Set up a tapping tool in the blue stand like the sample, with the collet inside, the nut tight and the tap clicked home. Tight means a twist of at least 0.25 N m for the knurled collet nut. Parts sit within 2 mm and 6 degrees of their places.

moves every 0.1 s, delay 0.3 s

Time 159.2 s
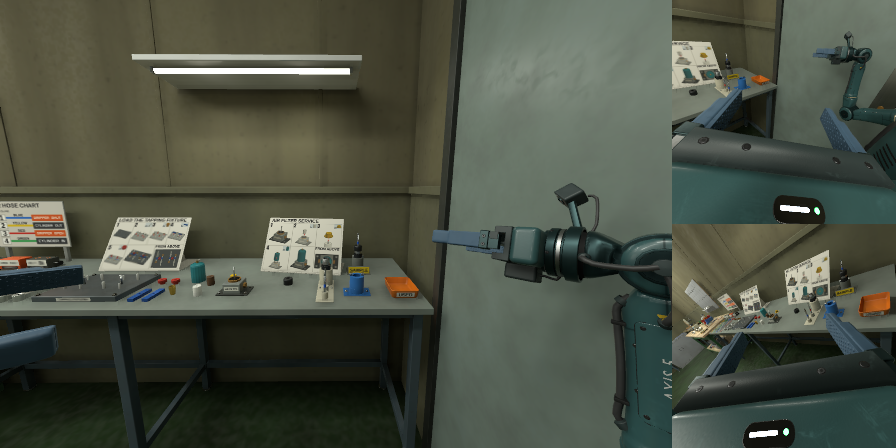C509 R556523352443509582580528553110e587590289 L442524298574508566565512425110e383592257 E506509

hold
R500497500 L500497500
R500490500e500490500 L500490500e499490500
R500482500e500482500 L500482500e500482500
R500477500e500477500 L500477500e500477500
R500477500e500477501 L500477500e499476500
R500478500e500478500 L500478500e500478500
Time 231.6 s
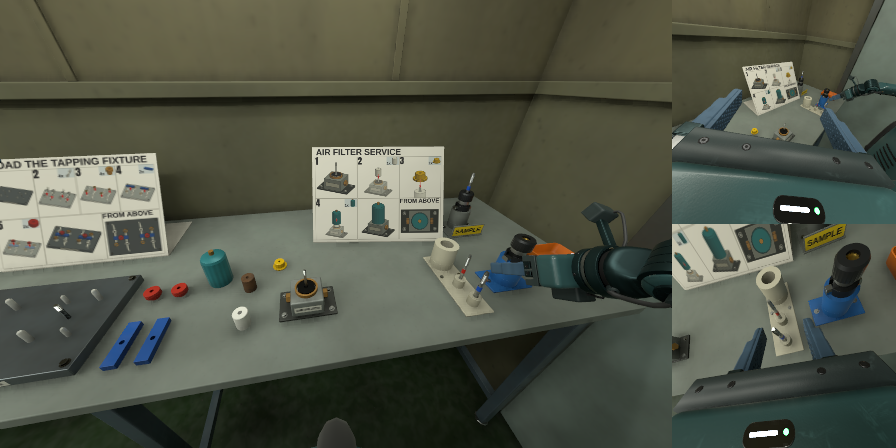C533 R587579334482565574598506518053e638539231 L435515293567508574573512433110e381583246 E500533

R495526514500499500500
R497518510
R498509505
hold
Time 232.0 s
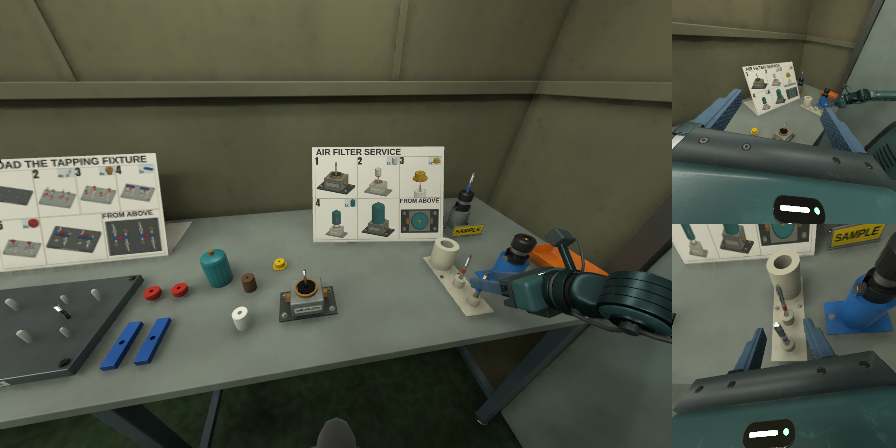C533 R582593339475562575595500533053e638542236 L435515293567508574573512433110e381583246 E500533

hold
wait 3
R501499501
hold
hold
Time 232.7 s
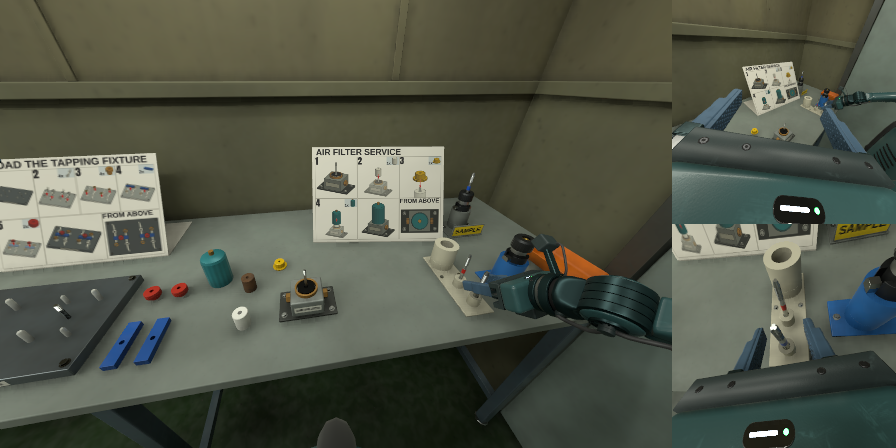C533 R581596341475562574595500532053e638544240 L435515293567508574573512433110e381583246 E500533

hold
R498500498
R496500497
R497500498
hold
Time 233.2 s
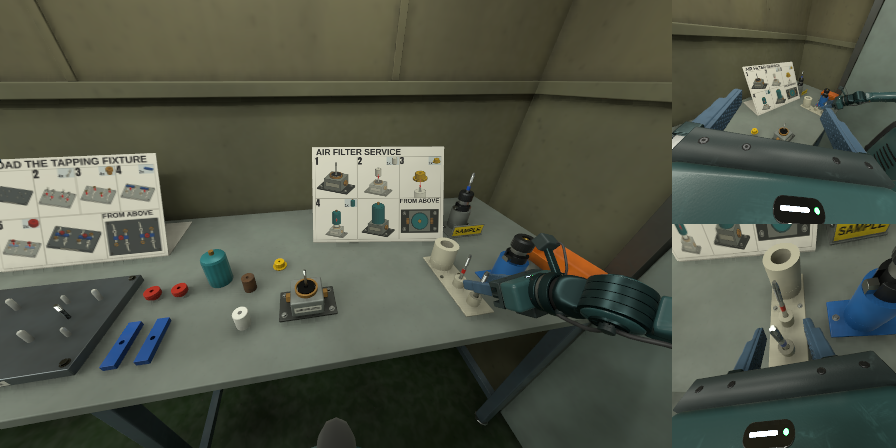C533 R581596341475562575595500532053e638544240 L435515293567508574573512433110e381583246 E500533

hold
hold
hold
R499501500
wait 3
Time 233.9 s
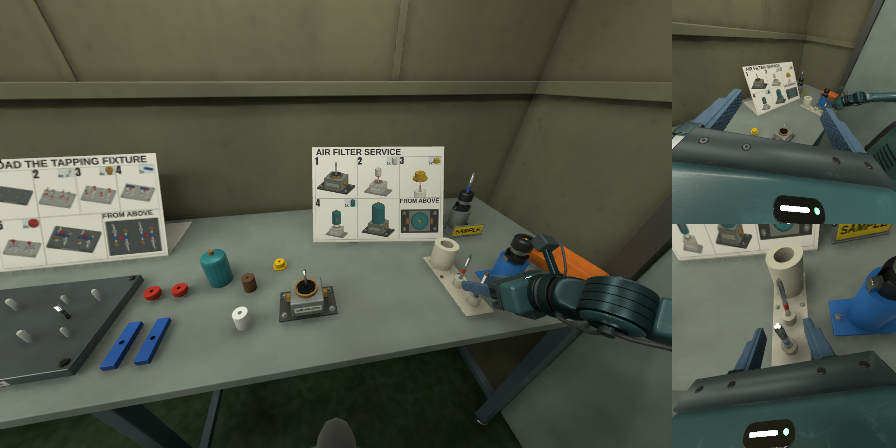C533 R580596340475562575595500532053e638544240 L435515293567508574573512433110e381583246 E500533

R500500500500500500460
R500500500500500500460
R500500500500500500460
R500500500500500500460
R500500500500500500467
hold
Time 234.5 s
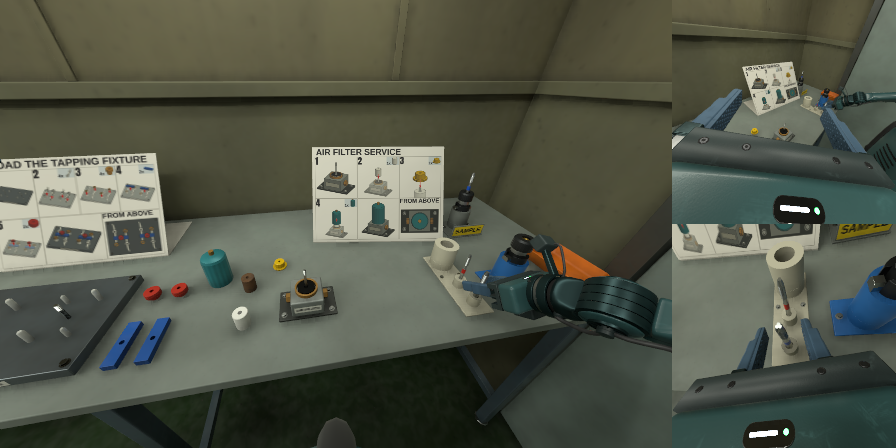C533 R580596340475562575595500532042e638544241 L435515293567508574573512433110e381583246 E500533

hold
hold
R500496500
R500490500
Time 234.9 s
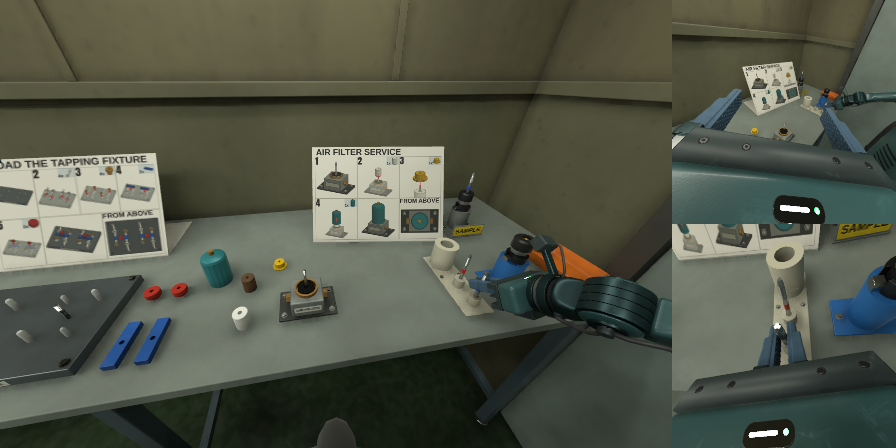C533 R580596340475562575595500532010e638544241 L435515293567508574573512433110e381583246 E500533

R500478499
R500464499
R499453499
R499446500
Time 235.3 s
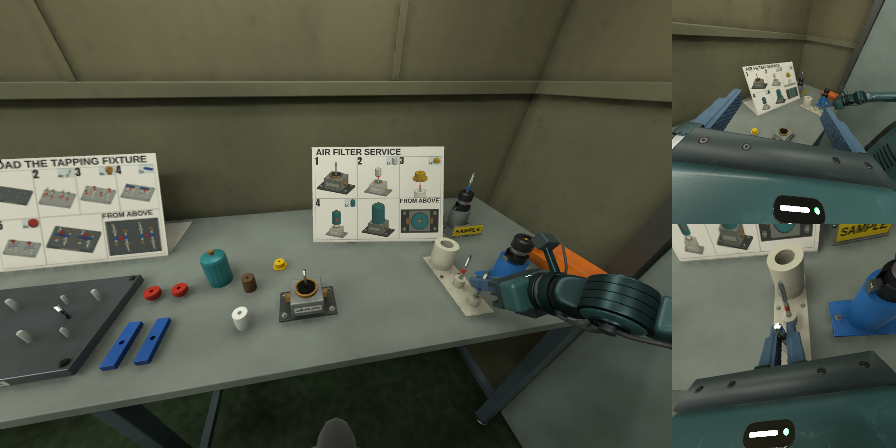C533 R580594340475562574595500532009e638544240 L435515293567508574573512433110e381583246 E500533

R500444500
R500444500
R509454506500502501500
R526473517500507501500
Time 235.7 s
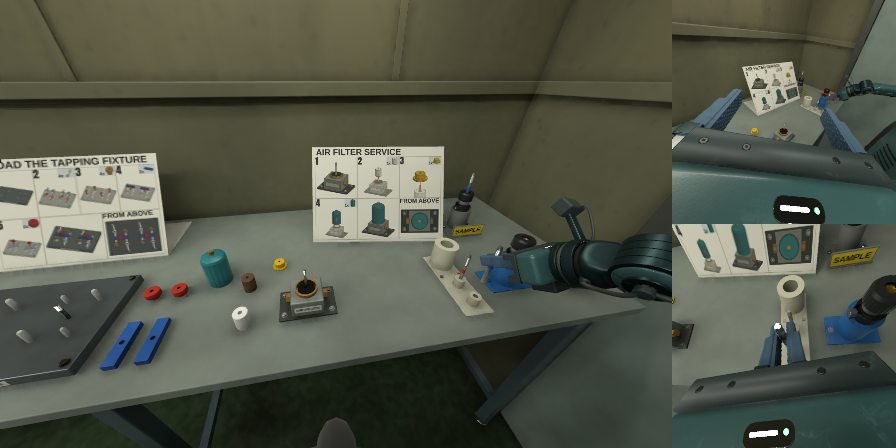C533 R580575340475562575595499532009e638541238 L435515293567508574573512433110e381583246 E500533

R540492526500510500500
R547504529500512500500
R547510529500513500500
R544511527501512499500
